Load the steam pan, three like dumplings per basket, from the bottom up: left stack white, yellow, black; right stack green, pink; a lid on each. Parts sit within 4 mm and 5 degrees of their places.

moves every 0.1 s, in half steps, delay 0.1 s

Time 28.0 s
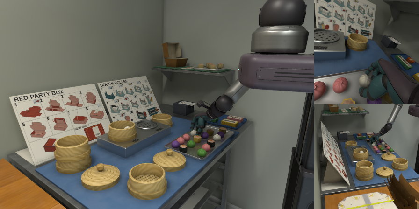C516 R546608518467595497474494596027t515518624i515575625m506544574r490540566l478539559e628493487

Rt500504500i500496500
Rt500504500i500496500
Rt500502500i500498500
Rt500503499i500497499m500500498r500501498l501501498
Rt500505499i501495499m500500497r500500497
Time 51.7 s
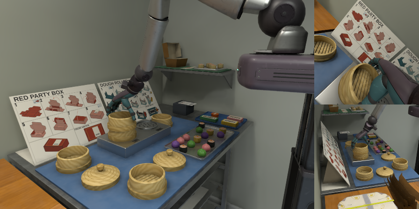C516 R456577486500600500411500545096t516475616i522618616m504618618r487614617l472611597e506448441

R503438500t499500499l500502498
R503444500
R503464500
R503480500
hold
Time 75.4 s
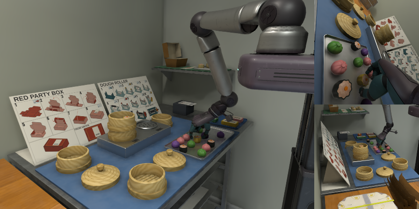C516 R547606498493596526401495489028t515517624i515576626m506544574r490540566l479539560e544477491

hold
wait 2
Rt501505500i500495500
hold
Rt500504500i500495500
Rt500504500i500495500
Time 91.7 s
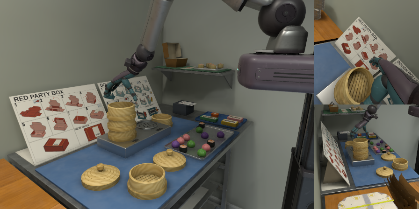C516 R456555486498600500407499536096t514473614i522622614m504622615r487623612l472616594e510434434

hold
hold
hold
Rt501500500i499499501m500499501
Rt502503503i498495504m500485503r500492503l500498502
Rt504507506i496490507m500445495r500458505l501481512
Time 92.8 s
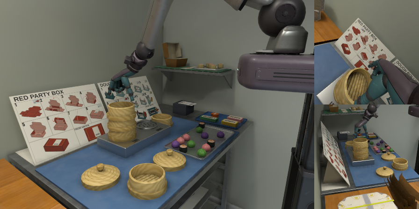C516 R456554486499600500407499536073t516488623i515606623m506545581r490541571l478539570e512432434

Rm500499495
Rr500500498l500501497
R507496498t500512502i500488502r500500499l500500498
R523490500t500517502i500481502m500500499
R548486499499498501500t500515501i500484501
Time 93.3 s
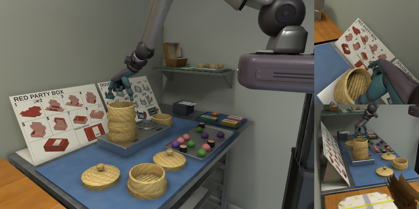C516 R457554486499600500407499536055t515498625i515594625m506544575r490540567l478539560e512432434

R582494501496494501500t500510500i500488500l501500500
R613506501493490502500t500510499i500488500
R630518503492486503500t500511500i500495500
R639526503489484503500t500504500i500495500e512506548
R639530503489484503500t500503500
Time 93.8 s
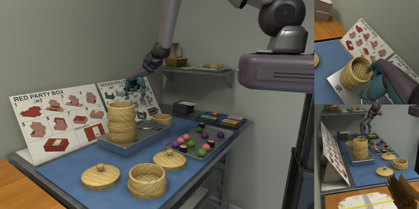C516 R477555486497600495404499529032t515514625i515579625m506544574r490540567l479539560e515429439

R640534502489482503500t500498500i499500500
R639536500489482503500t500504499i500496499m500500499r500500499l500500499
R640536502487482504500t500500499i500499500m499500500l500499500
R639536500486482503500t500506500i500494500m500500499l500500499
R637536502486482503500t500501500i500501500m500500501l501500500
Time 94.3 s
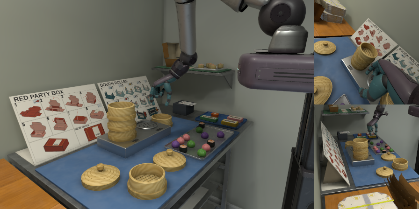C516 R503561487496599488402498519029t515516624i515576625m506544574r490540566l479539559e518433451

R637536502489482503500i500502500e528556586
R637536502489482503500m500500501l500500501
R636540500489484503500
R633544500489484503500
R630554500489482503500
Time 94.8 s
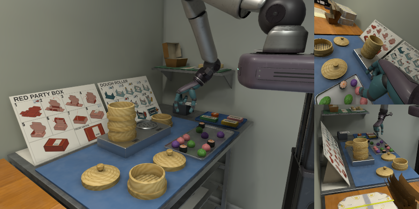C516 R530569487496598480400497506028t515517624i515577625m506543574r490540566l478539560e524444469

R624564500489482503500
R616580501487482502500
R603592499489482503500
R583608500489484503500
R562616499492486503500
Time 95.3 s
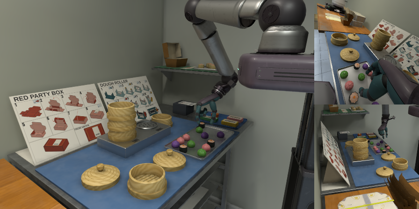C516 R556587487497595470400495493028t515517624i515577625m506543574r490540566l478539560e539468488

R538610498
R520596497
R508572497500498500500
R503552497
R501530499
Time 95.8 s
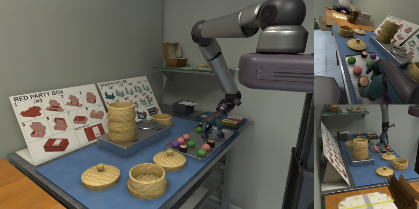C516 R561604487497594467401493489028t515517624i515577625m506543574r490540566l478539560e545485491

hold
hold
R501498499
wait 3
Rt500505500i500495500
hold
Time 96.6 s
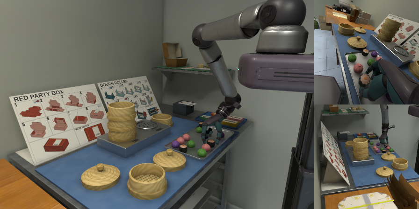C516 R561607487498595468401494489028t515517624i515577625m506543574r490540566l478539560e546488492

Ri500495500
Rt500503500i500495500
Rt500503500i500495500
Rt500499500i500499500
Rt500503500i500497499m500500498r500500499l501500498
Rm500500497r500500497
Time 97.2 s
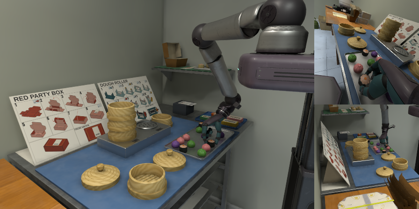C516 R561607487498595468401494489021t515521624i515570625m506543574r490540566l479539559e546488492

Rt500505499i500496499m500500497l501500497
Rm500500497r500500497
R501496499m500500497r500501498l500501498
R501486499
R497468497t500503500r500501499l500501499
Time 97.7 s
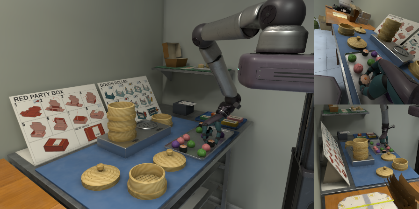C516 R561607487498595468401494489019t515523624i515570625m506544569r490540562l479540556e546488492

R482442496
R460420495
R431408494
R407408493500502500500
R388414492
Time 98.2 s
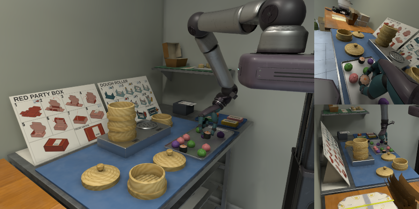C516 R551592487498595468401494489018t515523624i515569625m506543569r490541561l478541555e537473488

R381420491
R377426492499502501500
R377430492e441430432
R374434492e448432430
R373434491500502500500
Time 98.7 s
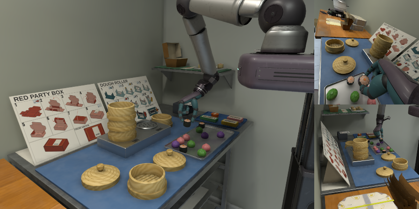C516 R526577485497595468401494490018t515523624i515569625m506543569r490541561l478541555e525456475

R371434493
R373434491500504500500
R373434494
R374434492
R373434494500502503500
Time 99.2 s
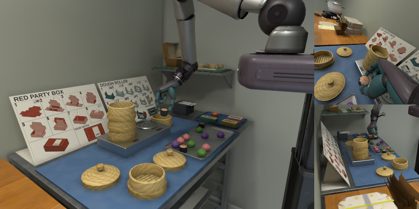C516 R502565484497595468400494492018t515523624i515569625m506543569r490541561l478541555e519446463

R373434494
R371438493500502503500
R370446491500502500500
R365458493
R368482493500502500500
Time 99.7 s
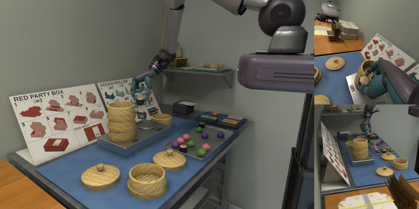C516 R473552483496594467400494493018t515523624i515569625m506543569r490541561l478541555e514439450

R388524495
R416562495501502501500
R452578498
R480574498
R497560500
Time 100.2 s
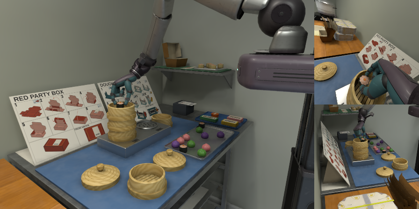C516 R456562482496595468400494494018t515523624i515569625m506543569r490541561l478541555e509450450

R503546500
R503528500t500504499i501497500
hold
R503506500
hold
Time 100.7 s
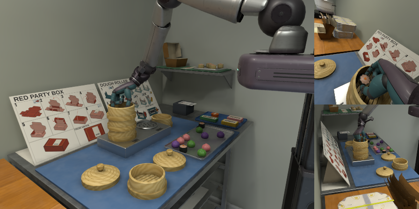C516 R456568482496595468400493494017t515524624i516569625m506543569r490541561l478541555e508455452

hold
Rt500502500
Rt500501500i500498500
R501498499t500499500i500501500
R501496499t500498500i500503500
R503490500t500496500i500505500
R503472500t500494500i500506500m500500502r500500501l500499501
R507452498t500496500m500500504r500500502l500499502
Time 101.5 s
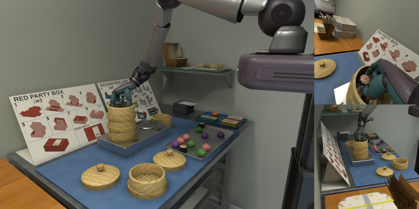C516 R456568482496595468400493494021t515522624i516572625m506543569r490541561l478541555e508455452

R521422495503498500500t500497500m500500504r500499503l501499503
R542406491507496501500i499501500m500500503r500499503
R579426484516490504500r500500502l500500502
R611466480523486505500m500500501r500500502
R631510476526482505500l500500501e518458490
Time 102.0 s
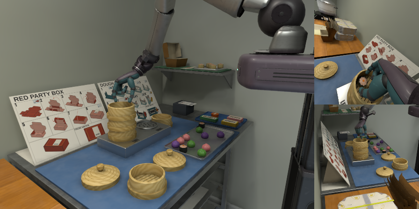C516 R464553481495596473401493491028t515517624i515577625m506543574r490540565l479539559e513439447

R635536475527482507500e510482501
R634554476527480507500
R632562475530482507500
R631568476530482507500
R631570476530482507500
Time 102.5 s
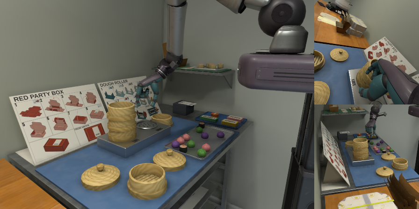C516 R488560477493599490403491478028t515517624i515577625m506543574r490540566l479539560e514437448

R627576478528480505500
R624582478528480505500
R616590478528480505500e487600546
R609598480530482507500
R592610483527482507500
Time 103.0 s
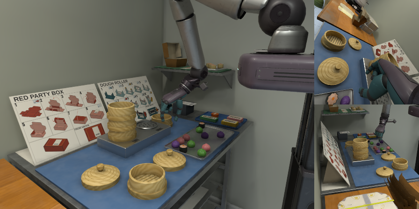C516 R513576473489599509407492464028t515517624i515577625m506543574r490540566l479539560e513449457

R575620486523484505500
R548616491516490504500
R525604494
R511580497504498501500
R503558497
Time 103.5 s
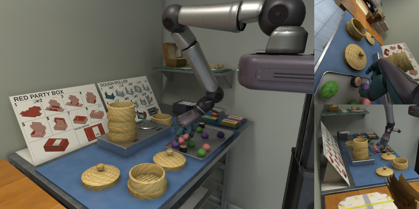C516 R526599471484596521411495455028t515517624i515577625m506543574r490540566l479539560e513476465

R501532499
R501514499
hold
hold
hold
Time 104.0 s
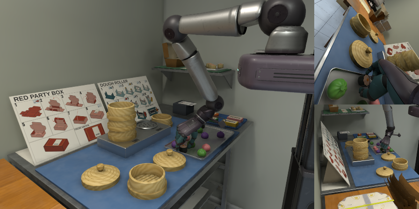C516 R527607471484596522411495454028t515517624i515577625m506543574r490540566l479539560e514483466

Rt500505500i500495500
hold
Ri500495500
Rt500503500i500494500
Rt500503500
Rt500501500i500498499
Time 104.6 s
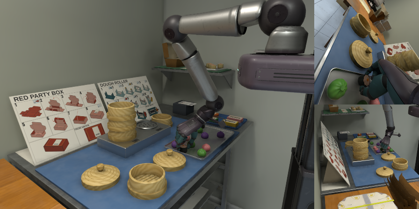C516 R527607471484596522411495454021t515521624i515570626m506543574r490540566l479539560e514483466

Rt500503500i501496499m500500498r500501498l500500498
Rm500500497r500500497
Rt500505499i500496499m500500497r500500497l501500497
Rm500500497r500500497
R500494500l500501498
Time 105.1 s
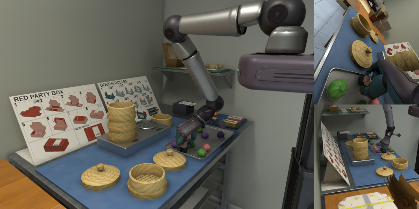C516 R527607471484596522411495454019t515522624i515569625m506543570r490540563l479539557e514483466

R501482499m500500498r500501498
R500458500
R499430501
R492404503500498500500e482412472
R482384505500494500500e482390461
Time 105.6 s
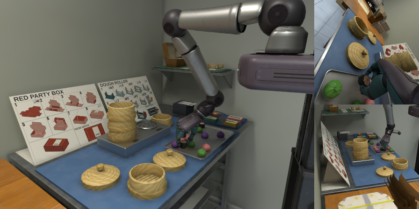C516 R526598472484596522411495454019t515523624i515569625m506543568r490541561l478540555e513474465

R466374509500492500500e486374451
R451374514500492500500
R434382517500492500500
R420394520500492500500
R404406524500490500500
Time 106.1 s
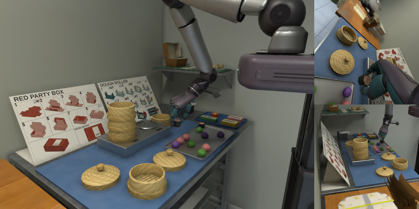C516 R517575474483596521414496450018t515523624i515569625m506543568r490541561l478540555e511453456

R394418529500490500500
R386430532500490500500
R380442532500492500500e499462452
R376450533500492500500e494478461
R373454534501492501500e491492469
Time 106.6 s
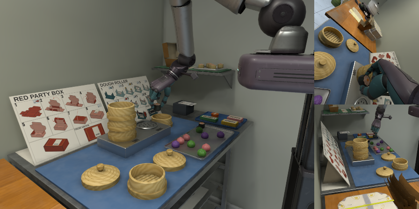C516 R492559481482596520418496444018t515523624i515569625m506543568r490541561l478540555e512436443

R373458534501492501500e491502480
R373462534501492501500e487512485
R372468535500492500500
R369478535500492500500
R382504531
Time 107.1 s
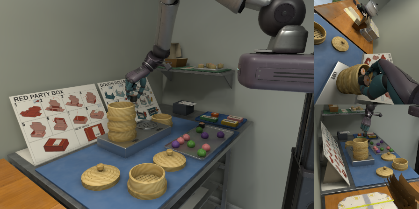C516 R465552488481596519421496439018t515523624i515569625m506543568r490541561l478540555e509439440

R408542523500496503500
R441568515
R470572508500498503500
R490562504
R500550500
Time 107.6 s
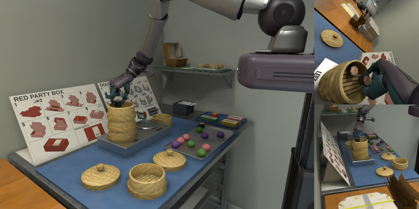C516 R452563491480596518423496437018t515523624i515569625m506543568r490541561l478540555e506452444

R503536500
R503522500
hold
hold
hold
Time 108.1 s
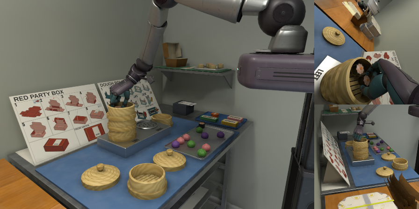C516 R452568491479596518423495437018t515523624i515569625m506543568r490541561l478540555e505456445

R503496500
Rt500501500i500499500
R503494500t500499500i500501500
R503490500t500497500i500503500
R501474499t500495500i500505500
R506454500
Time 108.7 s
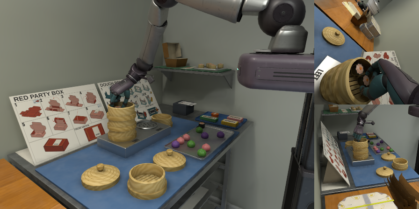C516 R452567491479596518423495437021t515521624i515571625m506543568r490541561l478540555e505455445

R517426505500502500500i500504500m500500503r500500502l500500502
R537412516501506499500m500500504r500499503l501499503
R569430533501514499500t500499500m500500504r500499503
R598464548501522499500m500500503l500500502
R619500559501532499500r500500502l500500501
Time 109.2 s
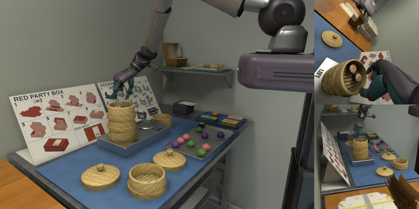C516 R459554494481596520420496440027t515518624i515576625m506543573r490540564l479539558e508445443

R623520563501538499500l500500501
R624530561501542499500
R624536561501542496500e515510539
R624540561501542496500e514518541
R623542560503542497500
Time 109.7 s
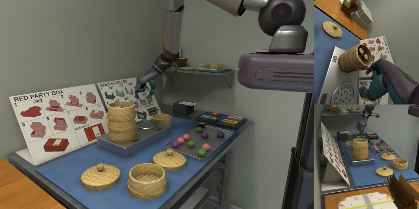C516 R483558507488596525407498464027t515517624i515576625m506543574r490540566l479539559e513441450

R623542560503542497500
R623542560503542497500
R623542560503542497500
R623542560503544497500
R621542561503544497500
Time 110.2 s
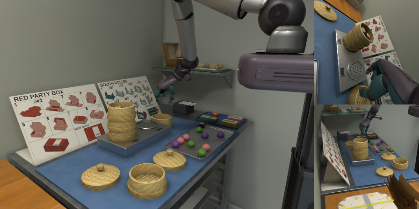C516 R511568521499596529400500496027t515517624i515576625m506543574r490540566l479539559e518448463

R621542561503544497500
R623542560503542497500e529550556
R623542560503542497500
R621546559503542497500
R620548560504542499500
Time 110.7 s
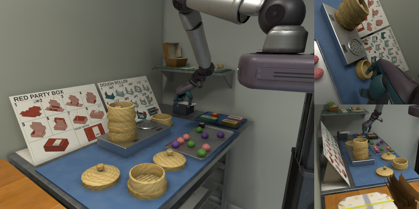C516 R536577534509595529404502526027t515517624i515576625m506543574r490540566l479539559e524457475

R617554560504542499500
R611562557503540497500
R599578550503532497500
R581594539501522499500
R554598524501512499500
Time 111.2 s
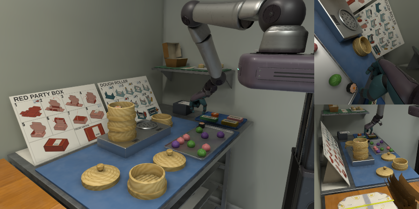C516 R556589545517595527413502549027t515517624i515576625m506543574r490540566l479539559e533467484

R528594511
R510576501
R503556497e507554501
R501532496
R500514497
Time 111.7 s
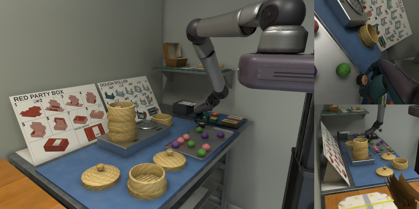C516 R562606547519595526415503552027t515517624i515576625m506543574r490540566l479539559e539483488

hold
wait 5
R500496497
hold
hold
hold
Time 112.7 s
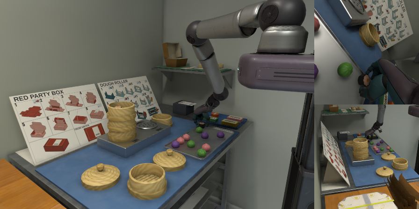C516 R561607547519595526415503552027t515517624i515576625m506543574r490540566l479539559e539485488

Rt500505500i500496500
hold
Ri500496500
Rt500503500i500496500
Rt500503500
Rt500499500i500501500
Rt501503500i501497500m500500499r500500499l500500499
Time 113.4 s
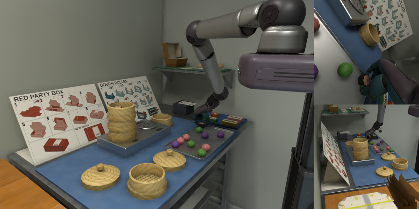C516 R561607547519595526415503552021t515522624i515572625m506543574r490540566l479539559e539485488

Rm500500497r500500498l500500498
Ri500496500r500500497l500500497
Rt500504499i500496499m500500497
Ri500495499r500501498l501501498
R500486497t500504499m500501498
R499470496r499501498
R486444489501502501500
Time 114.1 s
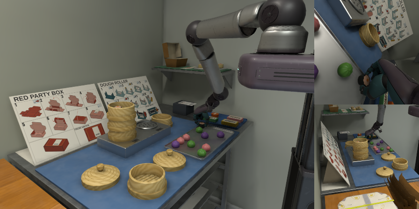C516 R561607547519595526415503552019t515523624i515570625m507544569r491541562l479540556e539485488

R468424478500506500500
R441410466500512500500
R418408452500518500500
R403414442500524500500
R396420438500526500500e418410407
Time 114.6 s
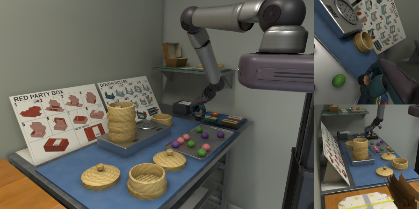C516 R552591541521595525418502558018t515524624i515569625m507544569r490541561l479540555e527466479

R391426434500526500500
R388430434500526500500
R387432433500528500500
R387434433500528500500
R387436433500528500500
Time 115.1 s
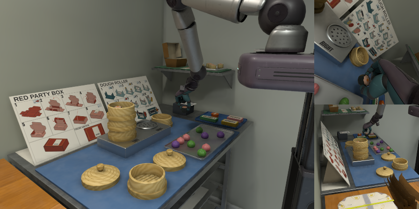C516 R529576529525594521431502572018t515524624i515569625m507544569r490541561l479540555e513450457

R387436433500526500500
R387436433500526500500
R386436434500528500500
R386434434500528500500
R386436434500528500500
